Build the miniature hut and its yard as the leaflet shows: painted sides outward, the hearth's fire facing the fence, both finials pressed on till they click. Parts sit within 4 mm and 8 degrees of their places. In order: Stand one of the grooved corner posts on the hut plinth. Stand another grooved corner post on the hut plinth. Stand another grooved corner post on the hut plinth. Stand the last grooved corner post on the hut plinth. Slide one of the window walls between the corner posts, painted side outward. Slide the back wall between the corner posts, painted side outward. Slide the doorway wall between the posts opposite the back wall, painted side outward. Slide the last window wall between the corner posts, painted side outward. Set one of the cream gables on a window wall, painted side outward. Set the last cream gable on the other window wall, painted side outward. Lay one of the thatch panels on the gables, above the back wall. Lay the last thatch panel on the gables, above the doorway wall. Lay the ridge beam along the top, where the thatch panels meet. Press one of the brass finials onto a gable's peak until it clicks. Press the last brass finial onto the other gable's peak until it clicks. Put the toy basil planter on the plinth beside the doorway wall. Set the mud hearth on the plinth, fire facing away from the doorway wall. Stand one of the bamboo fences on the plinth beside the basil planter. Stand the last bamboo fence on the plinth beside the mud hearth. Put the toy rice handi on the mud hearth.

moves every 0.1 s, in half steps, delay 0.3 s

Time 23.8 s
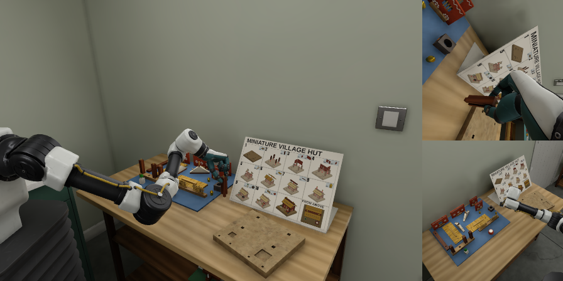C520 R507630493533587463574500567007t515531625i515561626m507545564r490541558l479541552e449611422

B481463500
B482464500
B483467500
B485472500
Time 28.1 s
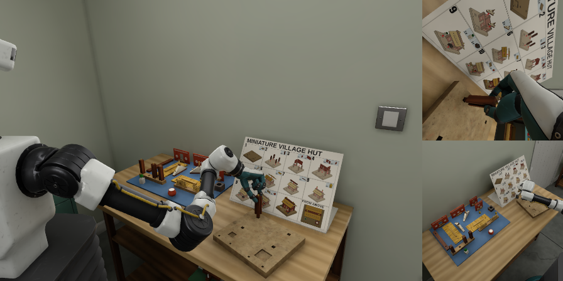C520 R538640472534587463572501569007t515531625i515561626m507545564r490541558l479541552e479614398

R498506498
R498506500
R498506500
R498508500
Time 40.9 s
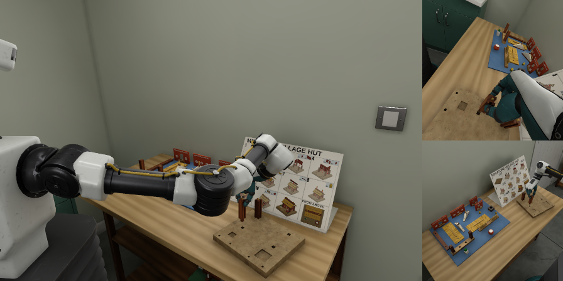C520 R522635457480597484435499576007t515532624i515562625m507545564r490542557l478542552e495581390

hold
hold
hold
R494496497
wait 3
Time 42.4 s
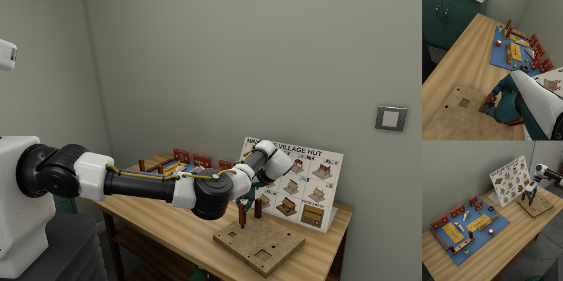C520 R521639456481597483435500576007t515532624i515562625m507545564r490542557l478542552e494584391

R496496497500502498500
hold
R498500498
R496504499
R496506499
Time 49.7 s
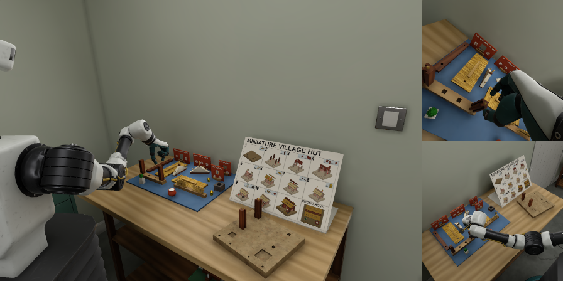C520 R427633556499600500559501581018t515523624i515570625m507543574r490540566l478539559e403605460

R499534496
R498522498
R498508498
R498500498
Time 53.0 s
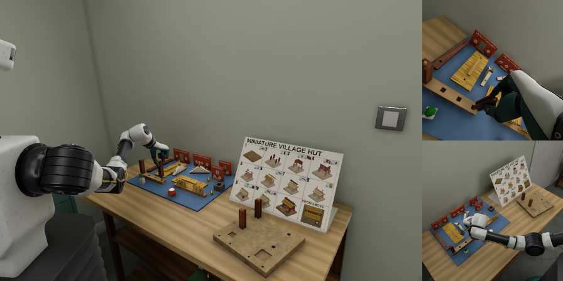C520 R428635556500600501560499580006t515532625i515562625m507544565r490541559l479541553e403607458

R595474443498502502500
R595484442497500504500
R597488442
R599496442498500502500
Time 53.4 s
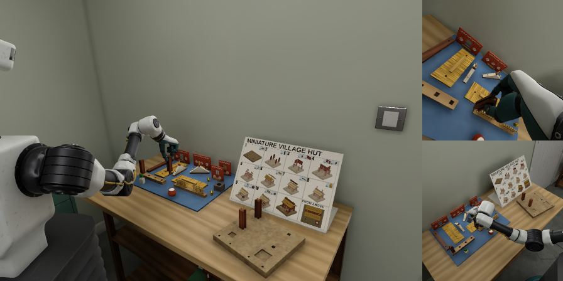C520 R443626547499600500560501580006t515532625i515562625m507545565r490542558l478541552e411610457

R599498442498502502500
R597500442497502504500
R597502442
R597504442498500502500
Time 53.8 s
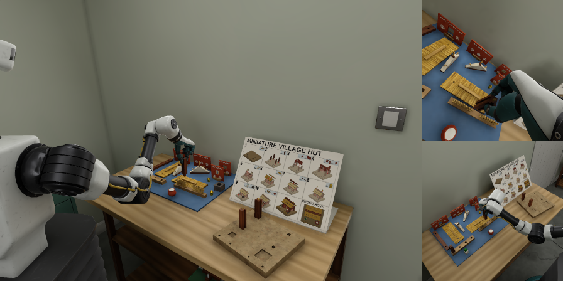C520 R463625536497600498560503580006t515532625i515562625m507545565r490542558l478541552e426615452

R597508442498500502500
R597508442498500502500
R595510443497500504500
R589508446
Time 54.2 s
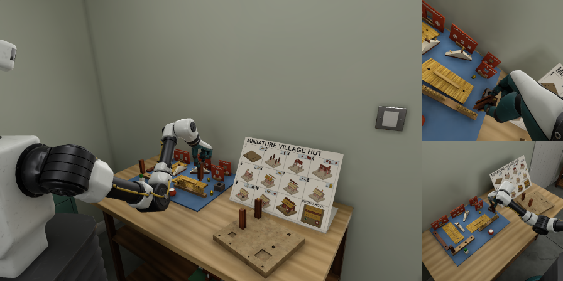C520 R483627525496600497561505579006t515532625i515562625m507545565r490542558l478541552e443618444

R577508455500502502500
R557506465
R537506476
R517502487
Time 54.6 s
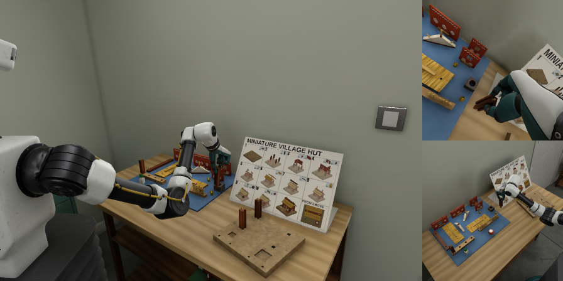C520 R502629514494600495560508579006t515532625i515562625m507545565r490542558l478541552e460617432

hold
hold
hold
B500501495
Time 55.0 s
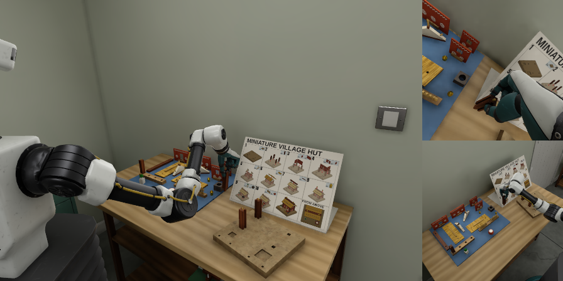C520 R509631510493600495561508579006t515532625i515562625m507545565r490542558l478541552e467615426

B502506482
B504511464
B506516450
B507518442
B507518442
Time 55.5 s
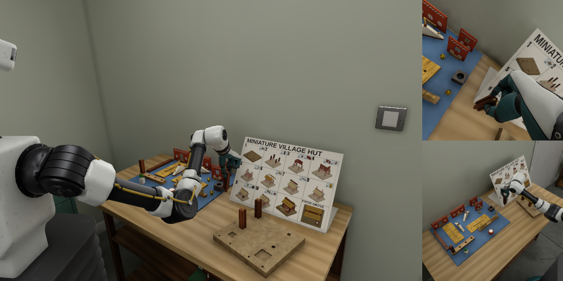C520 R511631507493600495563508577006t515532625i515562625m507545565r490542558l478541552e467615424

B506516449
B504511463
B502505481
hold
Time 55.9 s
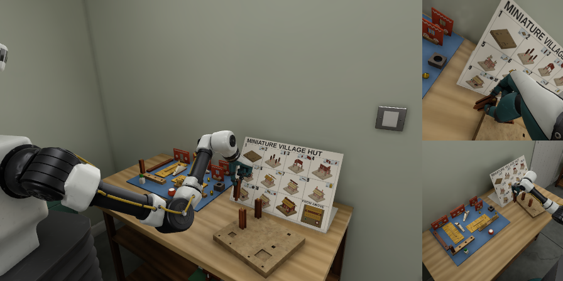C520 R521631486493600497574508566006t515532625i515562625m507545565r490542558l478541552e465615412

hold
hold
hold
R503498480
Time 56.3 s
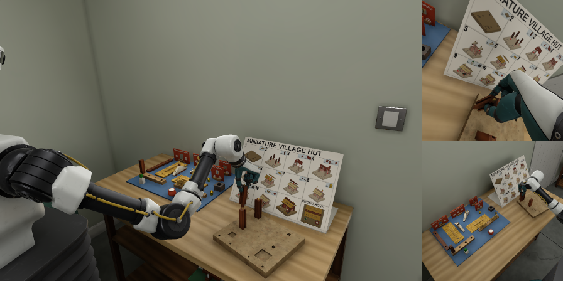C520 R525631477492600497579508561006t515532625i515562625m507545565r490542558l478541552e464615406

R517502458500498498500
R535508429
R546510413500496498500
R556508402500496498500
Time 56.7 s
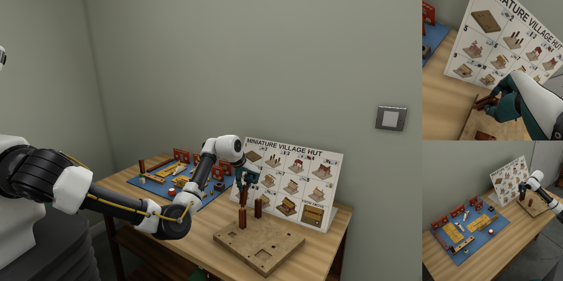C520 R525631476492600497579508561006t515532625i515562625m507545565r490542558l478541552e464615405

R559502405502496498500
R563494407503496496500
R568488412503496494500
R574478424503496494500
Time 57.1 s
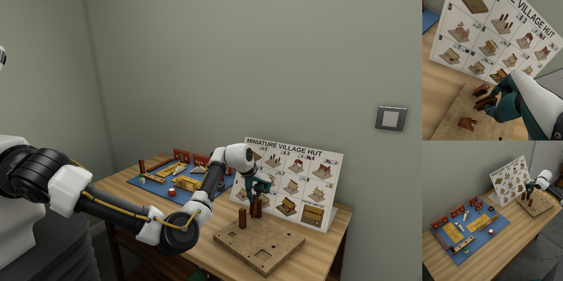C520 R535634460494600497578507563006t515532625i515562625m507545565r490542558l478541552e472609384

R576472436503498494500
R569474463505498493500
R554486491
R533508520503500494500
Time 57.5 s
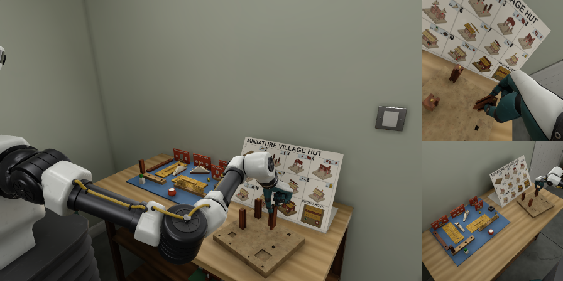C520 R549633443497600498576504565006t515532625i515562625m507545565r490542558l478541552e479592366

R512526537501500496500
R498534534
R494528521
R495514507
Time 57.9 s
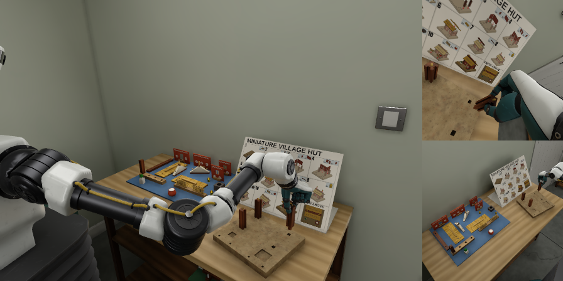C520 R561630439500600501575499566006t515532625i515562625m507545565r490542558l478541552e479594373

R496502501
hold
hold
R496506499
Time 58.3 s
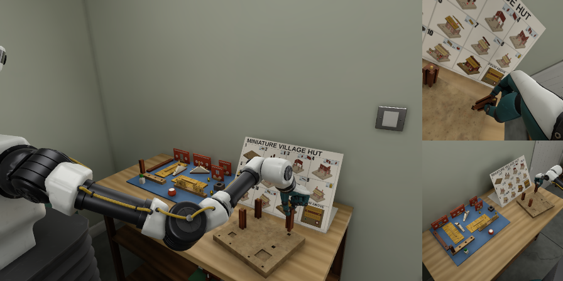C520 R561637444501600501575499566006t515532625i515562625m507545565r490542558l478541552e477600381

R496514499
R496512497
hold
hold
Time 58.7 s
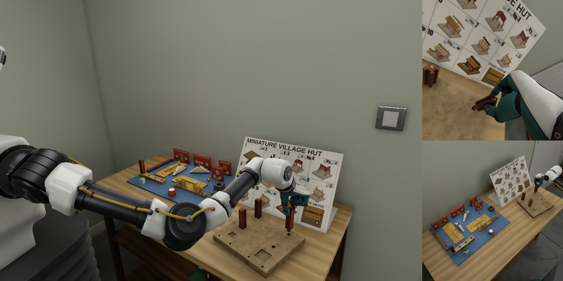C520 R561637445501600501575498566006t515532625i515562625m507545565r490542558l478541552e477600381

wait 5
R496500497
R496504497
R496506497
R496506499
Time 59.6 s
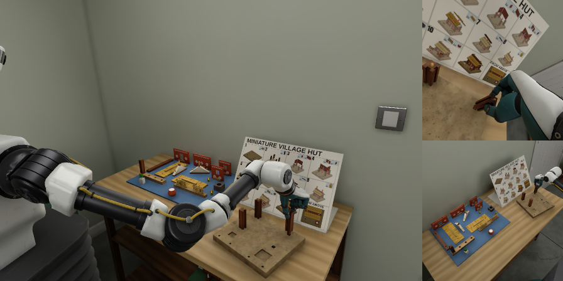C520 R561639445501600501575498566006t515532625i515562625m507545565r490542558l478541552e477601381

R496506499500500498500
R496506499
R496506497
R496506497
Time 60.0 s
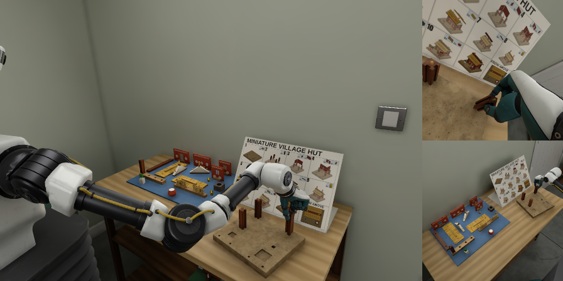C520 R561641444501600501575498566006t515532625i515562625m507545565r490542558l478541552e477602382

R496504499
hold
hold
hold
